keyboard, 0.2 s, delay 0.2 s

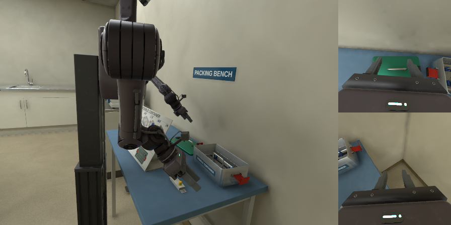R 109 348 529, 73 68 -7, -10 0 -100, 41. L 150 313 1233, 63 72 29, 42 0 -91, 72. Base. Camera 506, 1 22 98, 100 -6 0

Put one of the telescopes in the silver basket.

L> a29 f10 w24 k1 q8 j2 x46
